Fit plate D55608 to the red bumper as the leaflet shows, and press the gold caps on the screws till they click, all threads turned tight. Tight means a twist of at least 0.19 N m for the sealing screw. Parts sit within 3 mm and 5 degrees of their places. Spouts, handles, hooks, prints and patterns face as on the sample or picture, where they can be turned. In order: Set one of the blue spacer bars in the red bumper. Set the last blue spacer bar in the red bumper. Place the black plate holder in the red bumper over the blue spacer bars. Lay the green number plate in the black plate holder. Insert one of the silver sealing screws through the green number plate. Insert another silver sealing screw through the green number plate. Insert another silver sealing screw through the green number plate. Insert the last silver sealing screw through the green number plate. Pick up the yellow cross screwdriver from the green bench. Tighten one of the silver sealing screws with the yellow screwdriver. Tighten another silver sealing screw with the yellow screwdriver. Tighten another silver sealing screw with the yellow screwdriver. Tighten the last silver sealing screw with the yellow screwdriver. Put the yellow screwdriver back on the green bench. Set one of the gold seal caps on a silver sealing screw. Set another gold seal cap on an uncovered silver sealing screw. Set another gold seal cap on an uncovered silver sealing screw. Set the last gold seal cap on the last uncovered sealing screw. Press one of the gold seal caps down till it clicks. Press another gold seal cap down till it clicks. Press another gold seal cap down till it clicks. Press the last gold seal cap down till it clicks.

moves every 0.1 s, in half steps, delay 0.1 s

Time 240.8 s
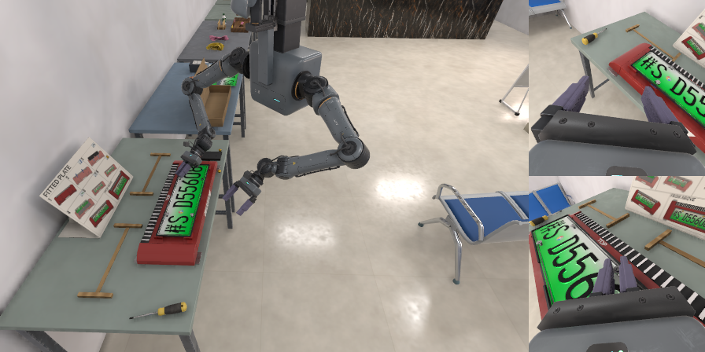C541 R396748543448541425418498557015e403679653 L471724468433553448438499578094e586656472

R500508500
R500506500
hold
hold
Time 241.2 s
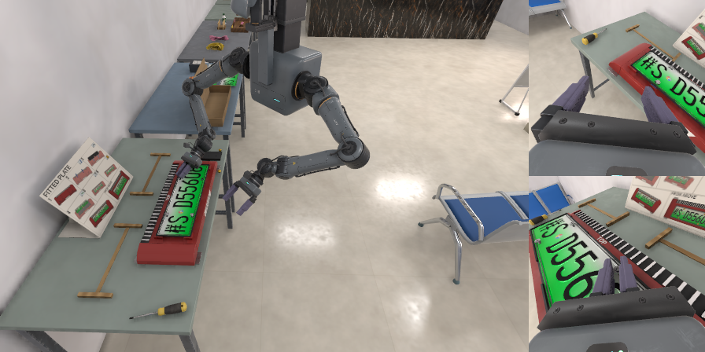C541 R396749543448541425418498557015e403680653 L471724468433553448438499578094e586656472

hold
R500500500500500500511
hold
hold
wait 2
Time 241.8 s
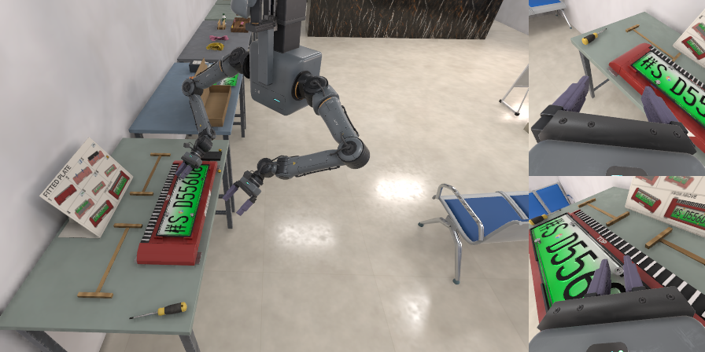C541 R396749543448541425418498557026e403680653 L471724468433553448438499578094e586656472

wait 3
R501496503
R501488503500500500510
R504476506e492484507
R505468512503498499500
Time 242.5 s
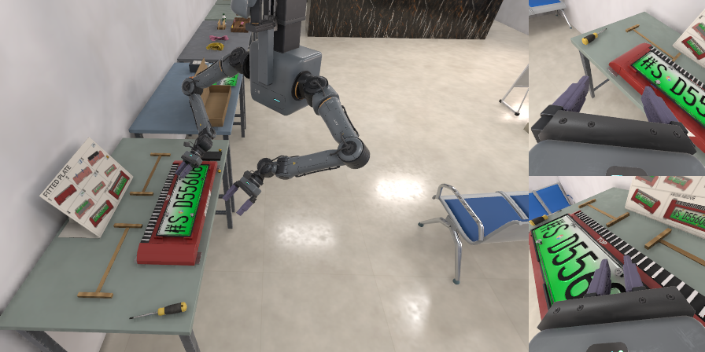C541 R396747544448541425418498557026e403679654 L472724468433553448438499578094e586656472

R511464523510496498500
R516466539520496496500
R522472554528494494500
R527480567536490491500
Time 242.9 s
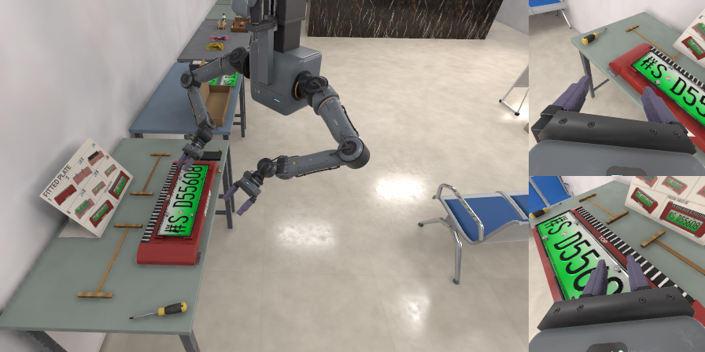C541 R400740551451550429416494554036e401672660 L472724468433553448438499578094e586656472

R533488577541488489500
R536496585542486488500
R536504588542484488500
R537510590543484486500
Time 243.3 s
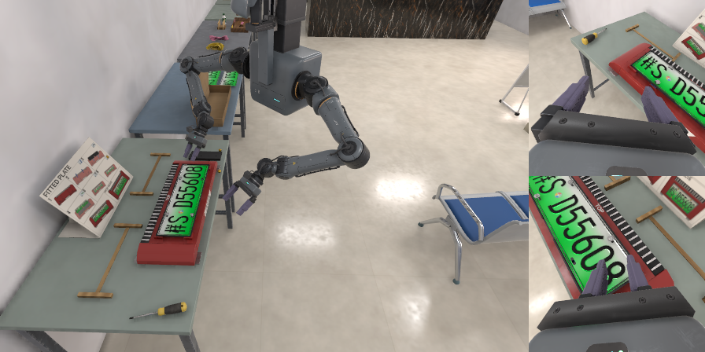C541 R407738568462572443410486542036e400658673 L471724468433553448438499578094e586656472

R536520588543484486500
R533530586543484486500
R532544579542482483500e487492478
R529556571541480480500
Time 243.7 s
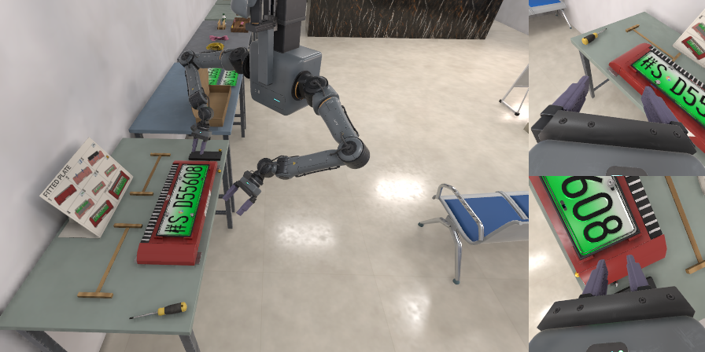C541 R415743587476590464405484526036e400651677 L472724468433553448438499578094e586656472

R524564559539482480500
R524568550538482479500
R517564538531484482500
R512552526525486486500
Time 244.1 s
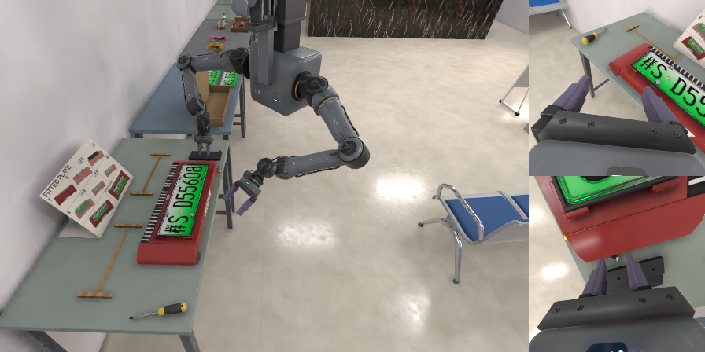C541 R420756599493599489401494508036e397653669 L471724468433553448438500578094e586657472

R508538515518490491500
R504524506510494494500
hold
R499502502503500499500
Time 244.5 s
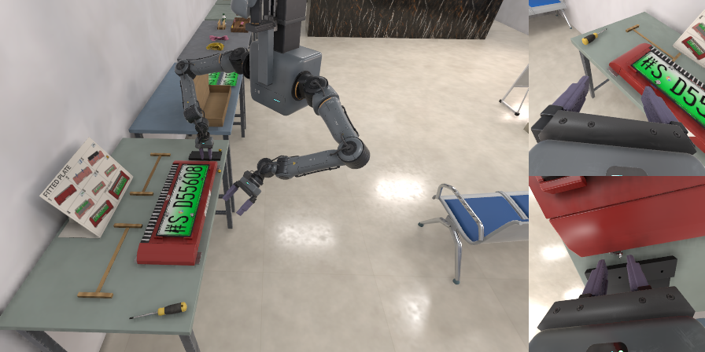C541 R421764602500600500400500501036e396658662 L472724468433553448438500578094e586657472

R500500500
hold
hold
hold
hold
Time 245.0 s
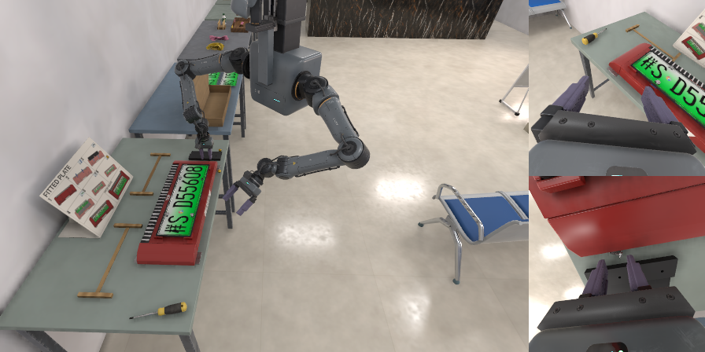C541 R421764602500600501400500501036e396658661 L471724468433553448438499578094e586657472

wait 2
R500506500
R500512500
R503518499
R503522499498502499500
R500524500
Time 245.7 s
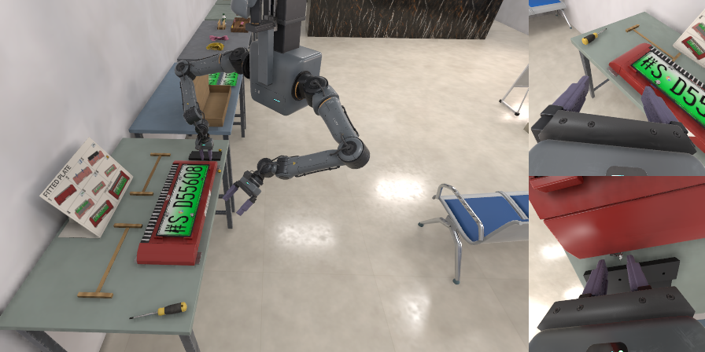C541 R421766602500600501400500501036e396659660 L471724468433553448438499578094e586657472

R498520499
R500518500
R500514500
R500510500
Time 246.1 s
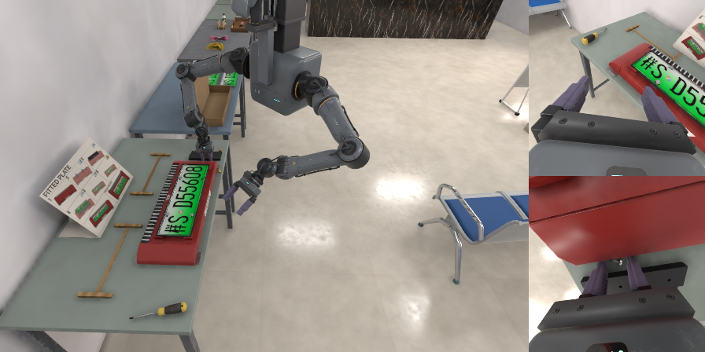C541 R421771602500600500400500502036e396661660 L471724468433553448438500578094e586657472

R500506500
R500504500
hold
hold
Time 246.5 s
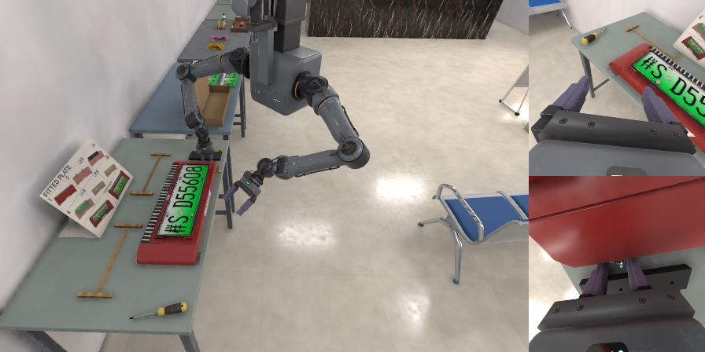C541 R421772602500600500400500502036e396662660 L471724468433553448438499578094e586657472

hold
R500500500500500500464
hold
hold
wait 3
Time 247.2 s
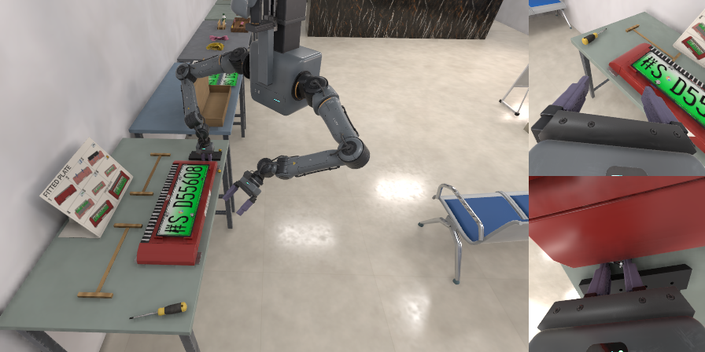C541 R421773602500600500400500502026e396662660 L471724468433553448438499578094e586657472

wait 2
R500496500
R500492500
R499482502
R494472504500498500500
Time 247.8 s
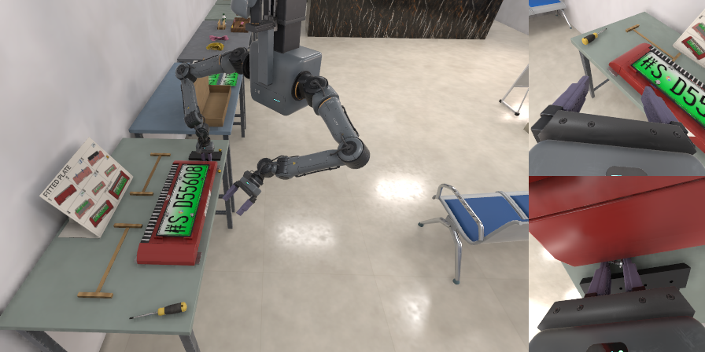C541 R421771602500600500400500502025e396662660 L471724468433553448438499578094e586657472

R483464507500494500500
R468460511500490500500
R448460519500486500500
R428468522500480500500
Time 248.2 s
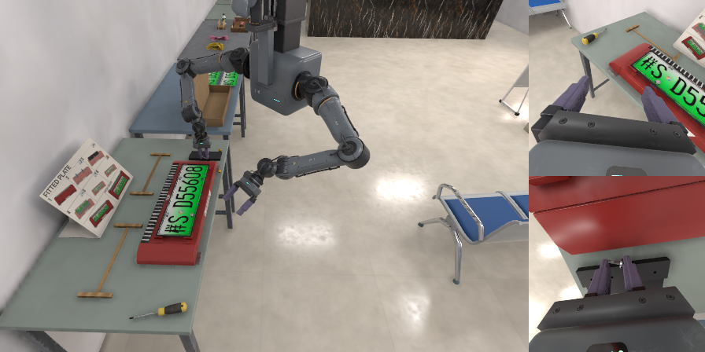C541 R416763604500600499400500497025e396657664 L472724468433553448438499578094e586657472

R413482526500476500500e504466529
R408494528500474500500
R408510528500474500500
R415526527502474501500
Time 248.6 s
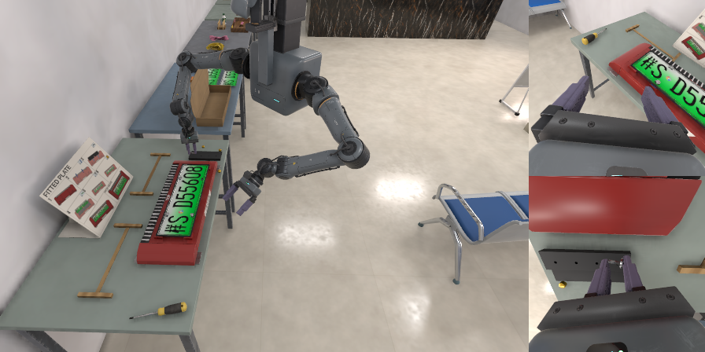C541 R397760610501600500402500478025e397650671 L471724468433553448438499578094e586657472

R431538521501476503500
R448544514499480502500
R468540511500486500500
R484532505500490500500
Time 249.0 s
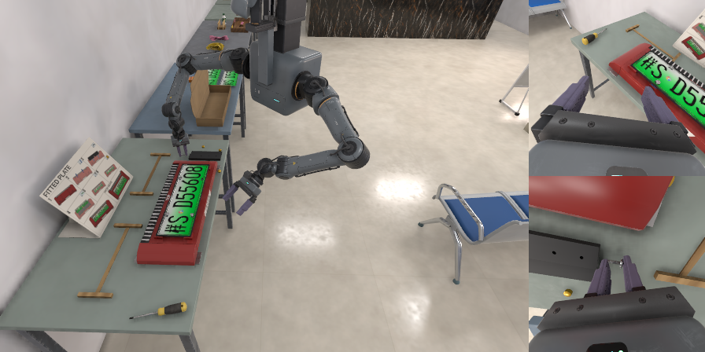C541 R383768614500600500407500463025e397651670 L471724468433553448438499578094e586657472

R493520501
R499510502
R500504500
hold
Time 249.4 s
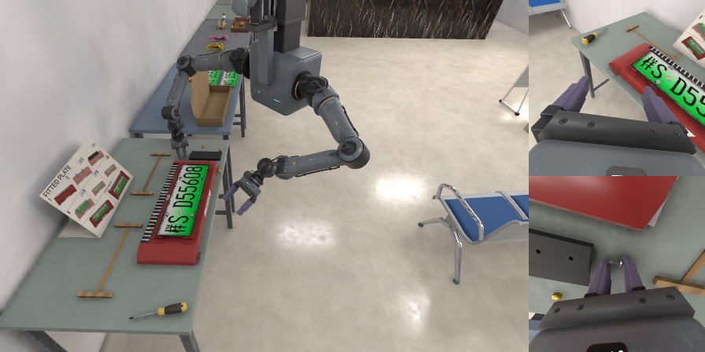C541 R382772614500600500409500460025e397654668 L471724468433553448438499578094e586657472

hold
hold
R500500500500500500514
hold
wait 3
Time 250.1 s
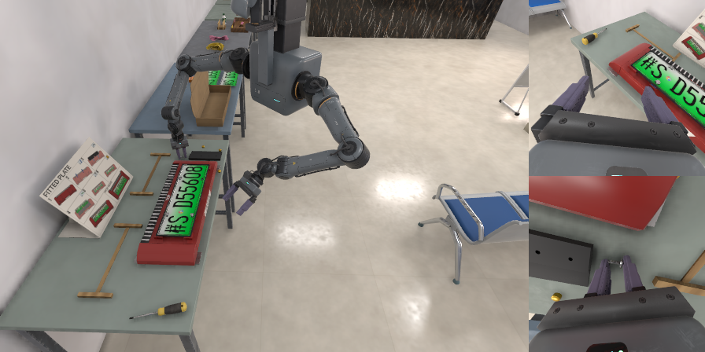C541 R382772614500600500408500460025e397654668 L471724468433553448438499578094e586657472

hold
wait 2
R500494500
R500490500
R500486500500508500500
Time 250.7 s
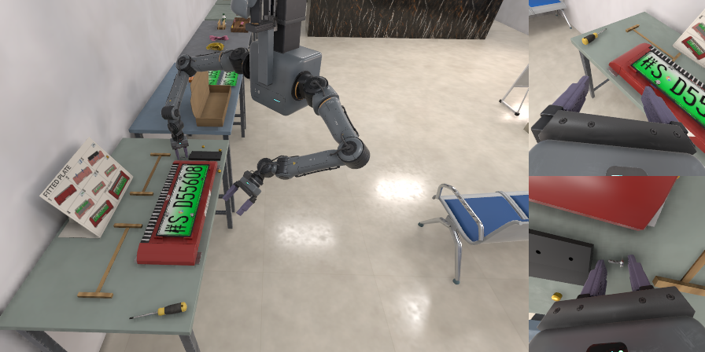C541 R382772614500600500408500460039e397653668 L472724468433553448438499578094e586657472

R500484500501518498491
R497484501502530496500
R496486498502542496500
R495490497503556495500
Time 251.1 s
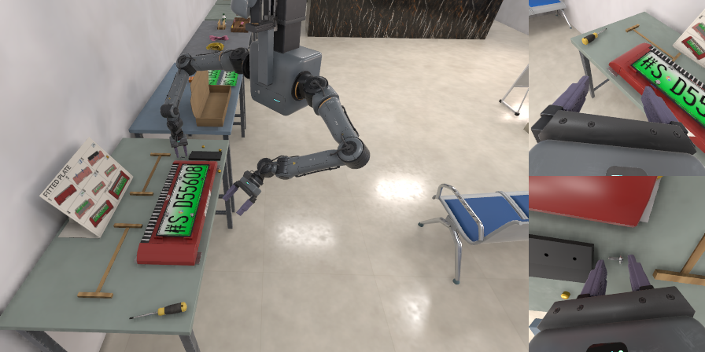C541 R382769614501600500404501472034e397652669 L472724468433553448438499578094e586657472

R495494497503564495500
R495498497503568495500
R496498498505570494500
R496498498507570495500
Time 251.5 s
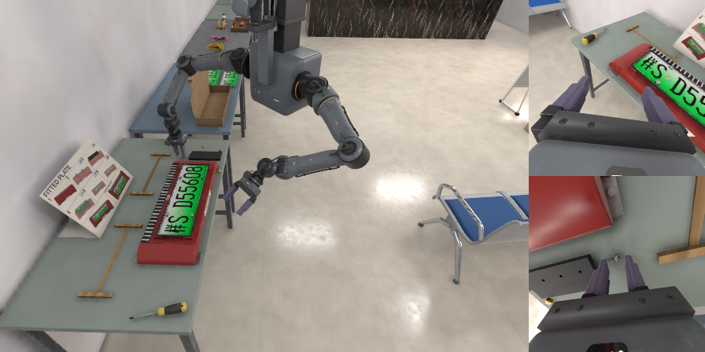C541 R380767613506600501402505519030e397653669 L471724468433553448438499578094e586657472

R496498496507572495500e498504490
R495498497507572495500
R493498496507570495500
R494498499510570494500
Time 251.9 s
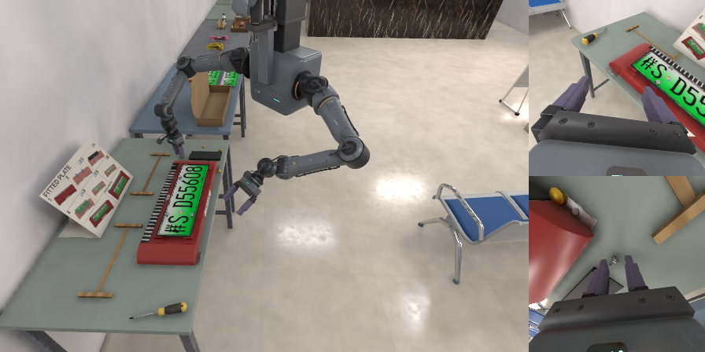C541 R379767613511599501426507567030e396655667 L472724468433553448438500578094e586656472

R496498498512568495500
R497498496509558496500
R496500498508548497500
R498500499505536498500
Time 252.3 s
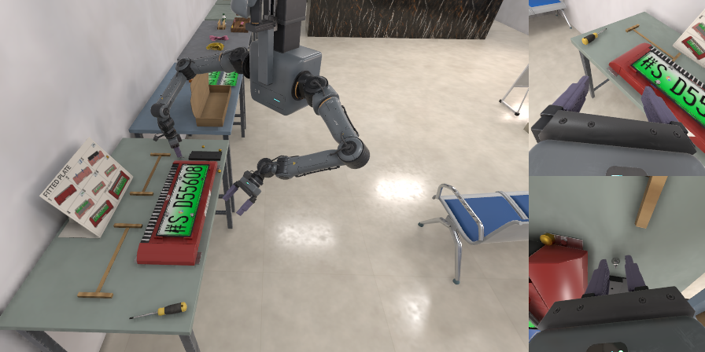C541 R378766612516599502468503595030e396657665 L471724468433553448438500578094e586656472

R500500500504522497500
R500500500503510499500
hold
hold
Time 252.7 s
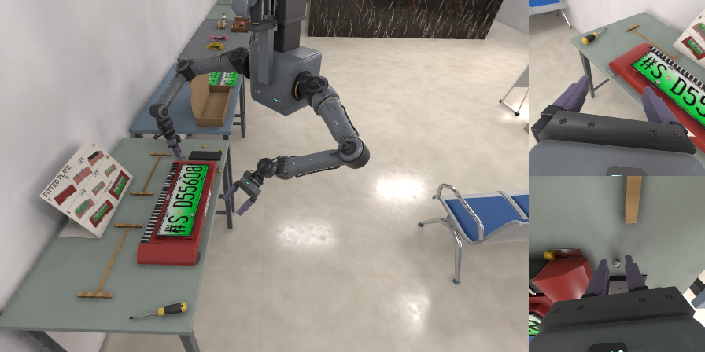C541 R378766612518598502486500599030e396657664 L471724468433553448438499578094e586656472

hold
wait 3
R500504500500500500497
R500510500e498500495
R500516500e497500492
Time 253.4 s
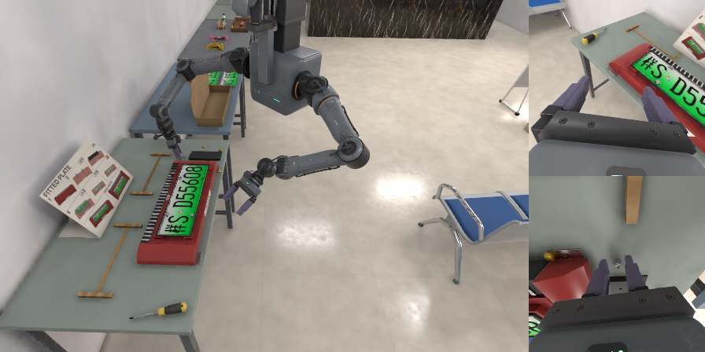C541 R378767612517598502486500599030e396658664 L471724468433553448438499578094e586656472

R498518499
R500520500500498500500
R503518499
R500512500
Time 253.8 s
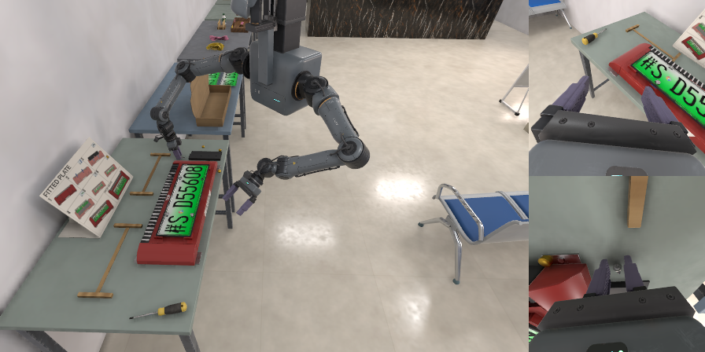C541 R378771612517598503485500599027e396659662 L471724468433553448438499578094e586657472

R500506500
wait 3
R500502500500500500473
hold
hold
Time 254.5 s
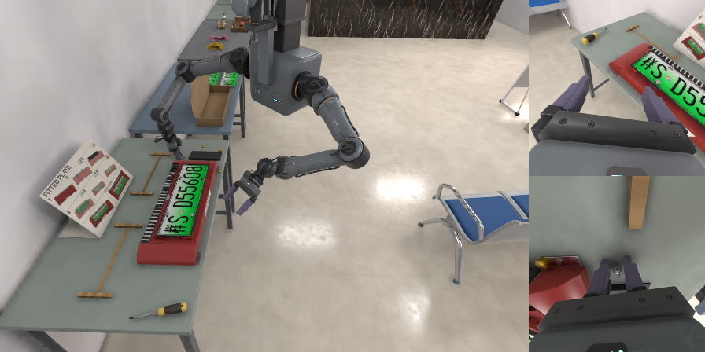C541 R378772612517598502485500599027e396659661 L471724468433553448438499578094e586656472

hold
hold
hold
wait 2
R500494500
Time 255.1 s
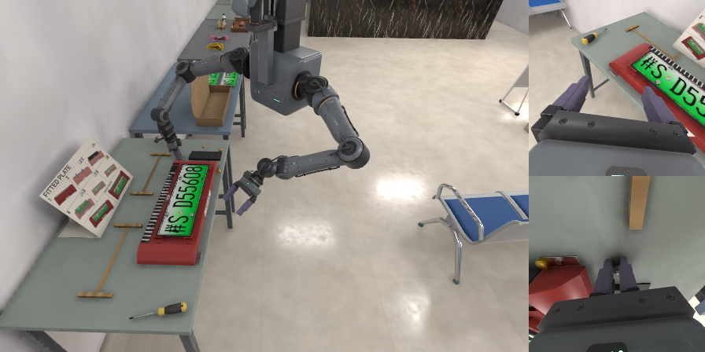C541 R378772612517598502485500599015e396659661 L471724468433553448438499578094e586657472

R503482499
R505464494496498504500
R508448488489494508500
R519432480483486512500
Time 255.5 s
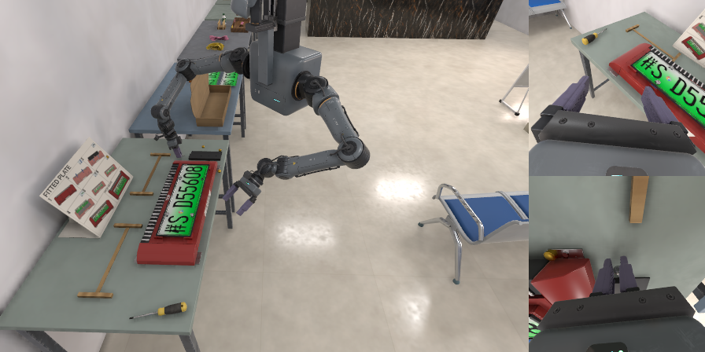C541 R379766611515599500484502599015e396657664 L471724468433553448438499578094e586657472

R528422471476482517500
R537422458470478523500
R548426450466474528500
R559440440467474530500
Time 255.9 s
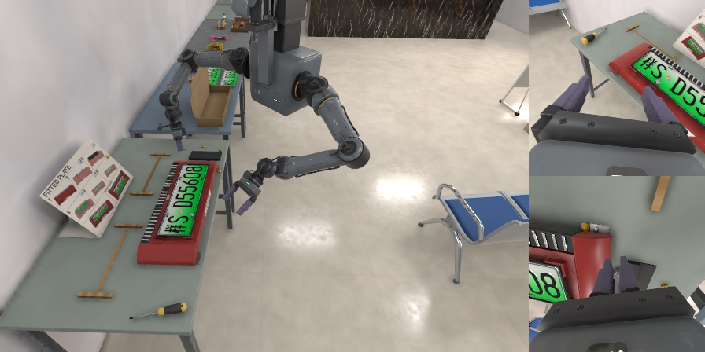C541 R386750604501598482468517593015e400649678 L471724468433553448438499578094e586656472

R566452435468476533500
R572466429469476536500
R574478428470476537500
R573488429473478536500
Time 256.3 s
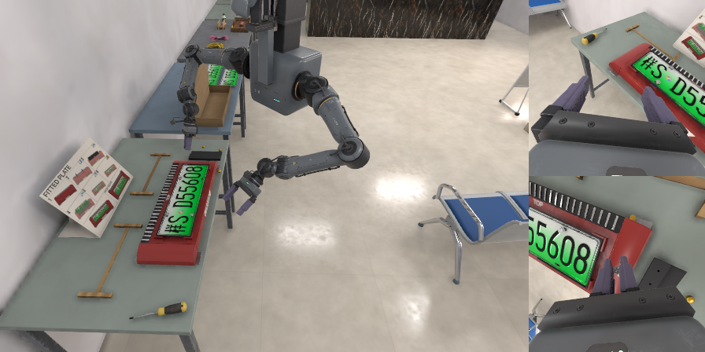C541 R400740589482589458445526580015e405646687 L471724468433553448438499578094e586656472

R571494435476480535500
R565498441478482534500
R556502447482486531500e509580478
R550506454483488529500e522602473
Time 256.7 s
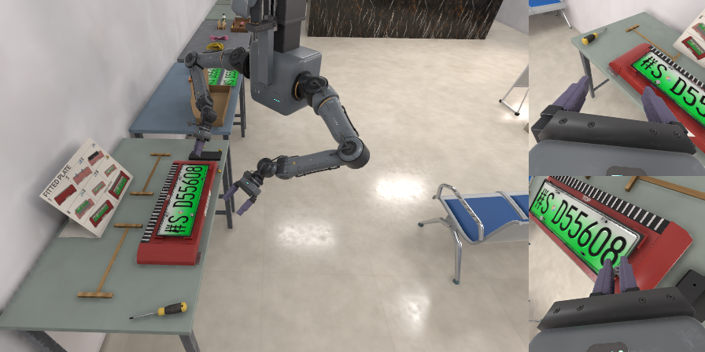C541 R415738575468574441428522566015e405654684 L471724468433553448438499578094e586656472

R550508454485490530500e535620466
R548510450485490535500
R546516449485490535500
R539518453485492535500
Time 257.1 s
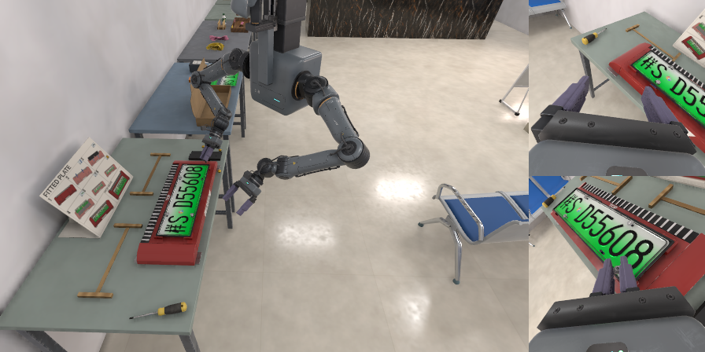C541 R426740565458558430419512558015e411678677 L472724468433553448438500578094e586656472

R531518457487494531500
R516512468490496524500
R504508479495498515500
R497506492
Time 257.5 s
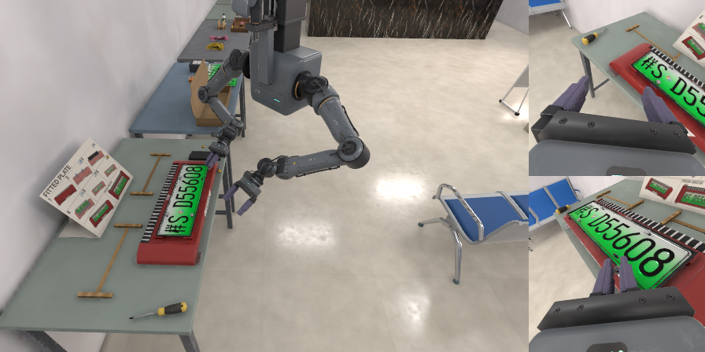C541 R432743557451542424416500554015e421695667 L472724468433553448438500578094e586656472

hold
R500500500500498500500
hold
hold
